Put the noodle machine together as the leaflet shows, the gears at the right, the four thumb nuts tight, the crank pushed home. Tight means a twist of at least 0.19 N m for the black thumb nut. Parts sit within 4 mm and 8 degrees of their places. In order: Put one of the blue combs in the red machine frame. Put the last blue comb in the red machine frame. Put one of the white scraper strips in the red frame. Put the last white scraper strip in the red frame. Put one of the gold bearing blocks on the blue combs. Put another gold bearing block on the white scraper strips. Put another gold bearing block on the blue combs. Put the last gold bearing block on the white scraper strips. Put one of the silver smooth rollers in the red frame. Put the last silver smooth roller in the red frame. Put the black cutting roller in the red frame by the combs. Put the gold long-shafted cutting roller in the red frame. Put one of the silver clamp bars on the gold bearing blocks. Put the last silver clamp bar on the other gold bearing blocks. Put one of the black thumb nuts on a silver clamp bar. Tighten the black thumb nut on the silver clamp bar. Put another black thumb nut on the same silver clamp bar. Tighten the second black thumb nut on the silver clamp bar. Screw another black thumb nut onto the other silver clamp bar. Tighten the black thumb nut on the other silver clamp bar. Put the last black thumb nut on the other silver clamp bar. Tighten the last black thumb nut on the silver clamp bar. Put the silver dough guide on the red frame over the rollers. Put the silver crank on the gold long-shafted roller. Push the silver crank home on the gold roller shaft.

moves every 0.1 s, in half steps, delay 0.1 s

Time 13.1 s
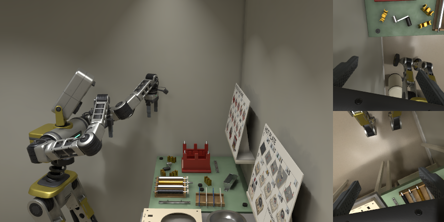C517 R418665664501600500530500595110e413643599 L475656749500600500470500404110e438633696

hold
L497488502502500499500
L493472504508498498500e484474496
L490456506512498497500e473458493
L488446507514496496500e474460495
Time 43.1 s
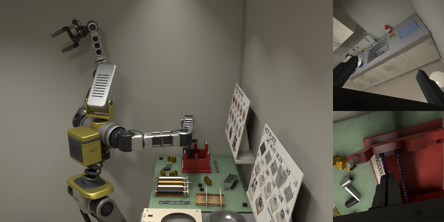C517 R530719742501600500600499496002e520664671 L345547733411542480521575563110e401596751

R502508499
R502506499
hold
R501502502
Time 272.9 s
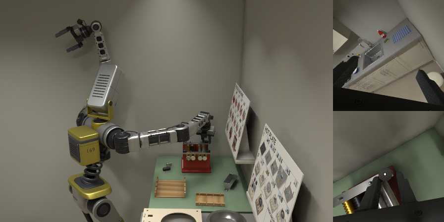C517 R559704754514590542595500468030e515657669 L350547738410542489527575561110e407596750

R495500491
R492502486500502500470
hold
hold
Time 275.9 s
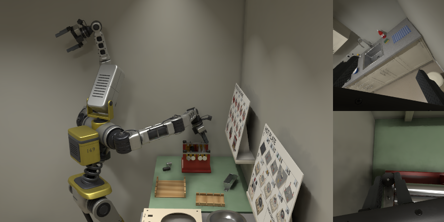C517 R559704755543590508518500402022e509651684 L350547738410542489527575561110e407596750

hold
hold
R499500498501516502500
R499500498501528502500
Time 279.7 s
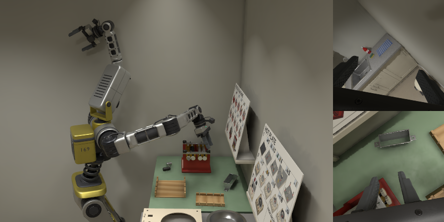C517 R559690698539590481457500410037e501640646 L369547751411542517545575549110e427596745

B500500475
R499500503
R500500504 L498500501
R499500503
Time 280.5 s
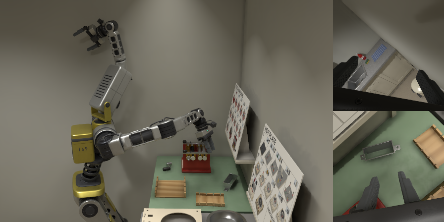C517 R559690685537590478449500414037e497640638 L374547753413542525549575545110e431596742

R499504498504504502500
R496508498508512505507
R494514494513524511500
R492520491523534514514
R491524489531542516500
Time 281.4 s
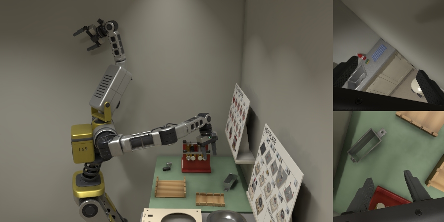C517 R556698682517599498417513446058e498647629 L374547753413542525549575545110e432596742

R513524487539548499507
R527528486540548497500
R539538488540550492507
R557550489538550489500
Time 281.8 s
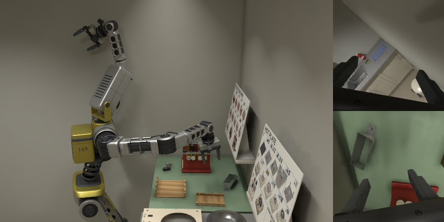C517 R559703679520596521404523487072e497653616 L374547753413542525549575545110e432596742

R571558490536550485506
R573558489532546483500
R564552489526538482500
R547538493517526485500
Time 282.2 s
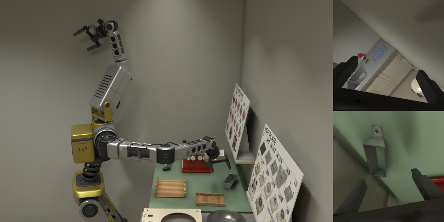C517 R573715677541584535410531530085e496662611 L374547753413542525549575545110e431596742

R528522497508516490500
R513510499
R503504498501502497500
hold
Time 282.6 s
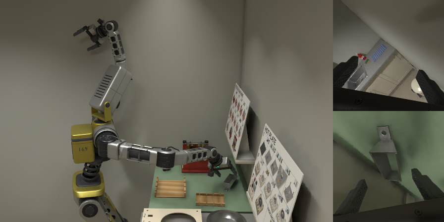C517 R580721676552578536418534545085e496666612 L374547753413542525549575545110e431596742

R500500500
R501502502500500500493
R505506504
R509514506500498500489
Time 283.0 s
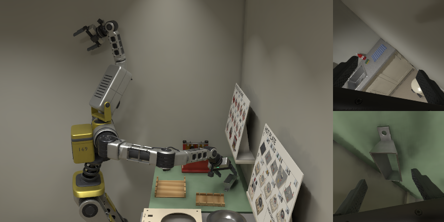C517 R581721676552577536418534546077e496667612 L374547753413542525549575545110e432596742

R514524512
R522532517
R523534519
R521532515
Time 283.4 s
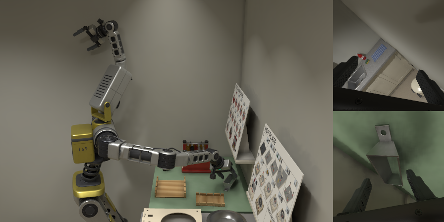C517 R584726678552577536417534545066e497670617 L374547753413542525549575545110e431596742

R515524510
R509514506
R505506504
hold
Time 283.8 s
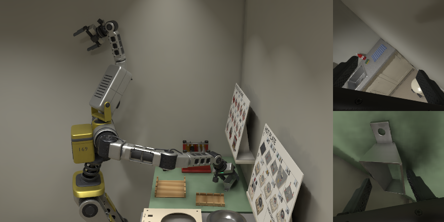C517 R587732681552577536417534545066e498674624 L374547753413542525549575545110e431596742

hold
R499500498498500501460
R501500497498500501460
R500500500500500500460
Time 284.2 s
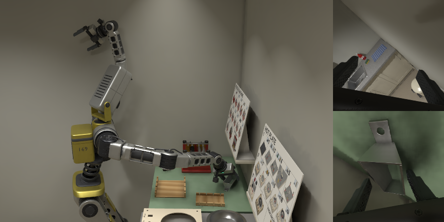C517 R587732681552578536417534545066e498674625 L374547753413542525549575545110e432596742

R501500502500500500490
R500500500500500500490
R500498500502500499490
hold
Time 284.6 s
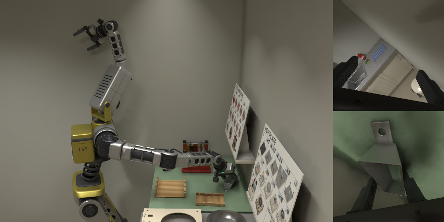C517 R588732681552578536417534545047e498674625 L374547753413542525549575545110e432596742

R500500500
hold
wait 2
R500500500500500500525
hold
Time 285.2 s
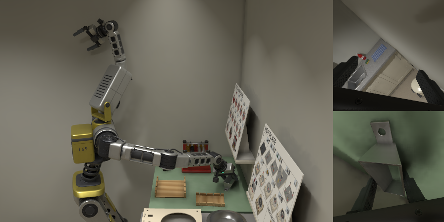C517 R587732681552578536417534545047e498674625 L374547753413542525549575545110e432596742

hold
hold
R499498498
R496494498
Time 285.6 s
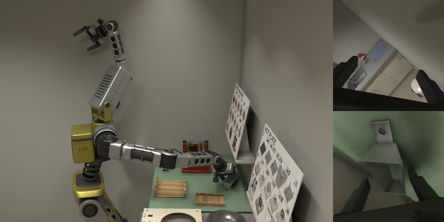C517 R587732681552578536417534545072e498674625 L374547753413542525549575545110e432596742

R491486494
R484476489500500500503
R479468485500500500509
R476464484
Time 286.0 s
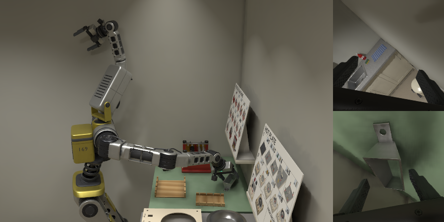C517 R585728679552577536418535545081e498672620 L374547753413542525549575545110e432596742

R477468486501498502505e493474465
R484476489
R491486494
R496494498
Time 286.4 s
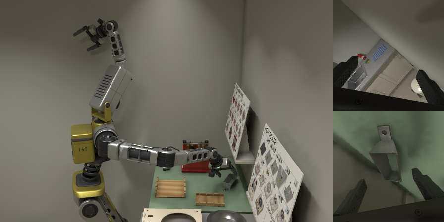C517 R581721676552577537417534544086e496667612 L374547753413542525549575545110e431596742

hold
hold
R504508502500500500492
R509516506500500500480
R514526512
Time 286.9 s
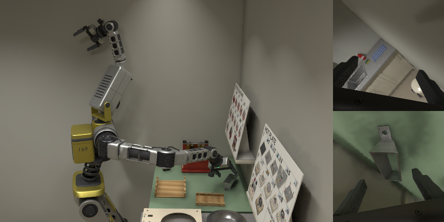C517 R581722676551577537417534544086e496666612 L374547753413542525549575545110e431596742

R518532515499498498500
R521534515
R520532514
R516524511
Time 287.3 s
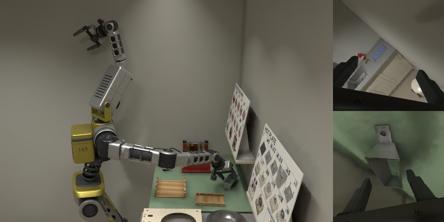C517 R585728679551577537417534543066e498671619 L374547753413542525549575545110e431596742

R511514507
hold
hold
R500500500
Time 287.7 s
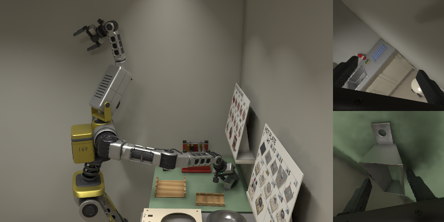C517 R587732681551577537417535543066e498674624 L374547753413542525549575545110e431596742

hold
R500500500500500500460
R500500500500500500460
R500500500500500500460
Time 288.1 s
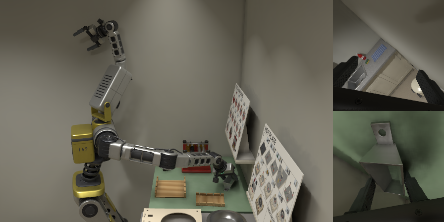C517 R587732681551577537417535543048e498674624 L374547753413542525549575545110e431596742

R500500500500500500490
R500500500500500500490
R500500500500500500490
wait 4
R500492500
R497482502
R485466514500496500500
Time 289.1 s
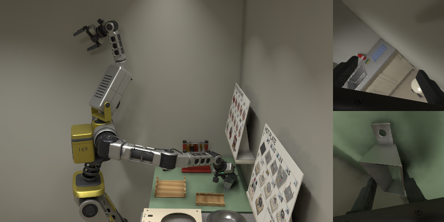C517 R587731681551577537417535543047e498673624 L374547753413542525549575545110e431596742

R472450527500490500500
R459432544499486498500
R447420560499482498500
R445412568500482500500
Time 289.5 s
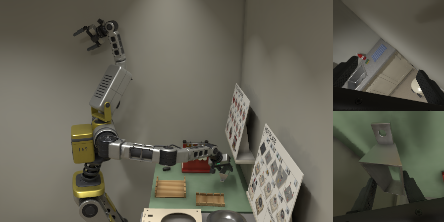C517 R580719688549577541414536536047e498667620 L374547753413542525549575545110e431596742

R450406572500482500500
R452408578500480500500
R452416583500480500500e503456536
R450436591502482499500
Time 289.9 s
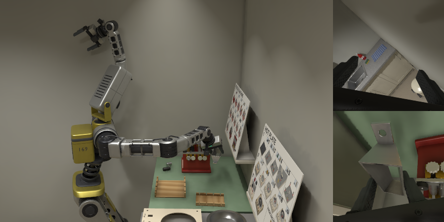C517 R569699705543577547410536523047e499658622 L374547753413542525549575545110e431596742

R449458597501482497500
R446480603502480499500
R448496604502482499500
R457510587502486499500
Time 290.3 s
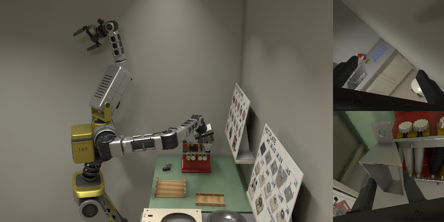C517 R557691727536577553408537510047e500652634 L374547753413542525549575545110e431596742

R468516564502488499500
R483516534
R492512514500498500500
hold
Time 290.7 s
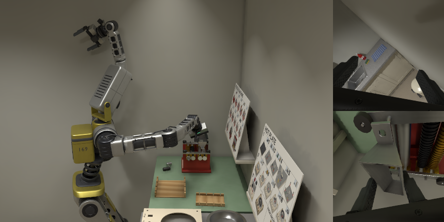C517 R551694739533576556407537504047e500654644 L374547753413542525549575545110e431596742

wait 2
R500500500
R500504500
R500506500
R499508498
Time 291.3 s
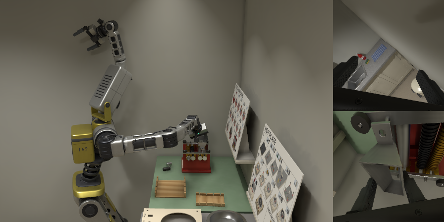C517 R551695739533576556407537504047e500655644 L374547753413542525549575545110e431596742

R499510498
R500510500
R500510500
R500510500
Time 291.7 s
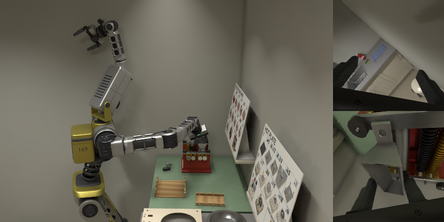C517 R551697739533576556407537504047e500656644 L374547753413542525549575545110e431596742

R500510500
R500510500
R500514500
R500516500
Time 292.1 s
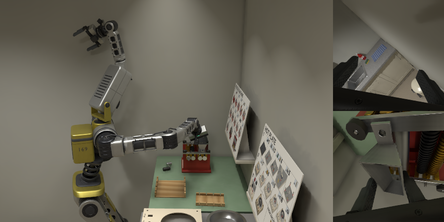C517 R551698739533576556407538504047e500656644 L373547753413542525549575545110e431596742

R501498502500500500500
R499484503
hold
R499498503
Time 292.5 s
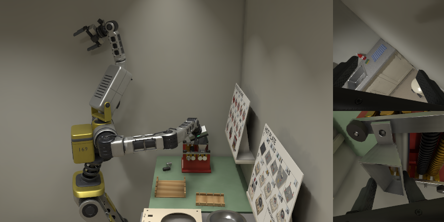C517 R551698739533576556407537504047e500656644 L374547753413542525549575545110e431596742

hold
hold
R500504500500498500500
R502506499
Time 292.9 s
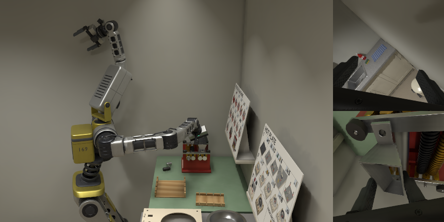C517 R551698739533576556407537504047e500656644 L374547753413542525549575545110e431596742

R499506498498500501500
R497504499
R497500502500500500500
R498498504
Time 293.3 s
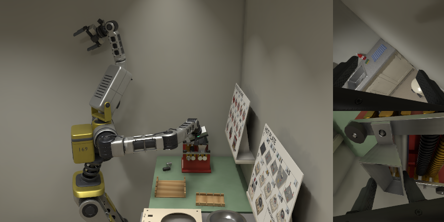C517 R551700739533576556407537504047e500657644 L374547753413542525549575545110e431596742

R499498505
R500498507
R501498506
R502500503
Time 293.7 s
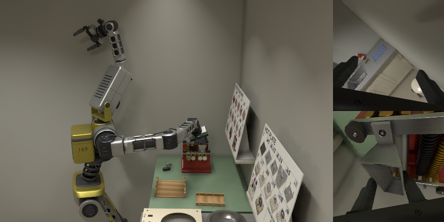C517 R551699739533577555407537503047e500657644 L374547753413542525549575545110e431596742

R503500501
hold
hold
R499498503
hold
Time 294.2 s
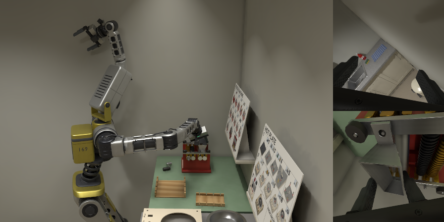C517 R551699739532577556407537503047e500657644 L374547753413542525549575545110e431596742

hold
R499500503
R499502503
R498504504
R498506504
hold
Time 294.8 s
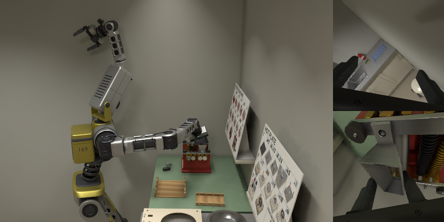C517 R551700739533576556407537504047e500657644 L374547753413542525549575545110e431596742

hold
hold
R500500500500500500500
hold
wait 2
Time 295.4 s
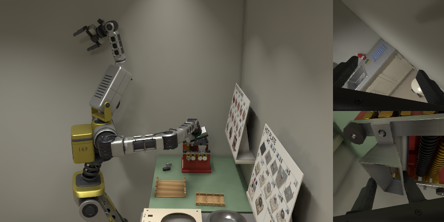C517 R551700739533576556407537504047e500657644 L374547753413542525549575545110e431596742

R501500502500500500514
hold
hold
hold
R499500498
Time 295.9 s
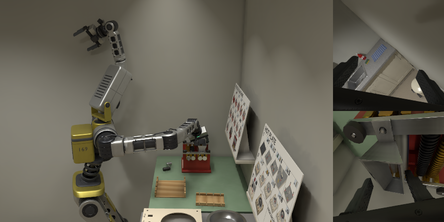C517 R551700739533576556407537504061e500657644 L374547753413542525549575545110e431596742

R495496496
R491488494501496502500
R483480487499490503500
R472474484495482503500
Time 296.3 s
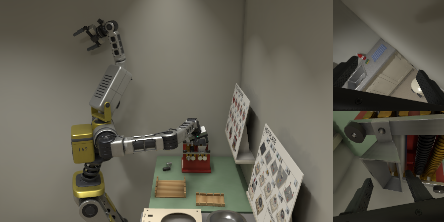C517 R550698738531577556407536502061e500657643 L374547753413542525549575545110e431596742

R455470487489468505500
R444474492483452506497
R436480499477440505500
R433486501474434504500
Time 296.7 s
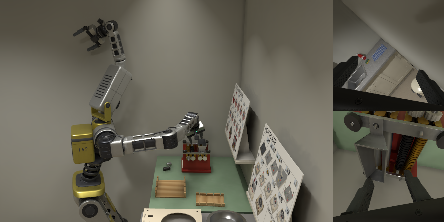C517 R539693735512583554410532471058e500654641 L374547753413542525549575545110e431596742

R434494500474432499500
R439506500475432497500
R442526500475432494500
R441544503475432489497
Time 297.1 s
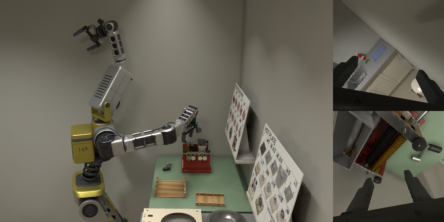C517 R525692735489593536438522425058e498652651 L374547753413542525549575545110e431596742

R441562507476434487500
R439574511478434483500
R439580511481432481500
R442578512486436481500
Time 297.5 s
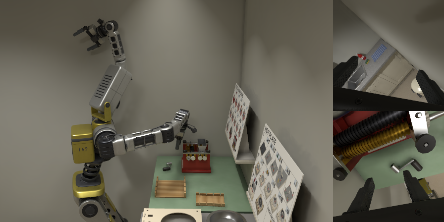C517 R512707737487598512486510401055e496655661 L374547753413542525549575545110e431596742

R449568512489444481500
R460554510492454484500
R475538508495468489500
R487522506499482494500
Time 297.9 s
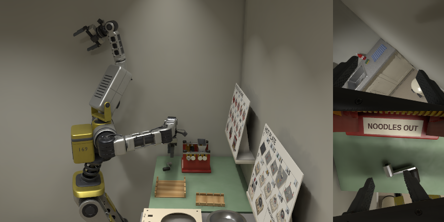C517 R501721740498600500526501404055e493659668 L374547753413542525549575545110e431596742

R494508501
hold
R500500500500500500500
hold
R500502500500500500491
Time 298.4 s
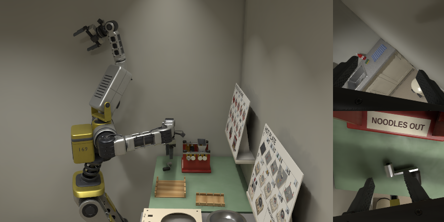C517 R500723740500600500532500405055e493660669 L374547753413542525549575545110e431596742

R502510499
R502522499500500500481
R500534500
R498542501500498500500
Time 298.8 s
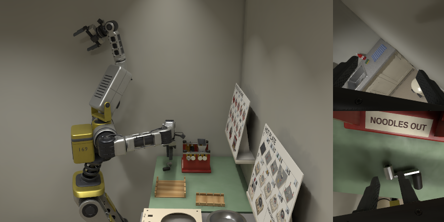C517 R500726740500600500532500405034e493661669 L374547753413542525549575545110e431596742

R500544500
R500538500
R500526500
R500516500
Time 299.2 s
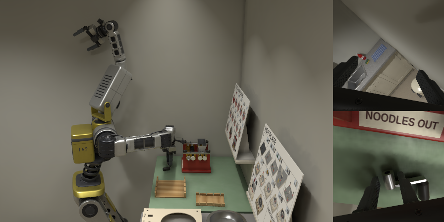C517 R500735740499600500533500406034e493666670 L374547753413542525549575545110e431596742

hold
hold
R500500500500500500466
hold
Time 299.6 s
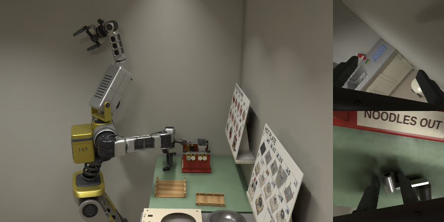C517 R500736740500600500533500406034e492667670 L374547753413542525549575545110e431596742

hold
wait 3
R501494497
R501484495500498500500
R504466484500488500500
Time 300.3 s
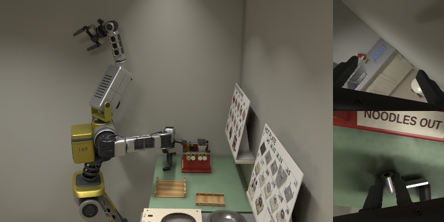C517 R500736740500600500533500406021e493667670 L374547753413542525549575545110e431596742

R508452467500474500500
R515440444502456499500
R520432425500442500500
R524428413500434500500
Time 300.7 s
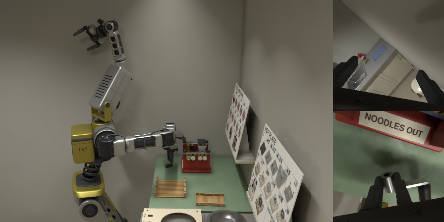C517 R502726733500600500551500414021e496661661 L374547753413542525549575545110e431596742

R528430408500430500500
R538442409498428501500
R551458415498428501500
R568480431500436500500
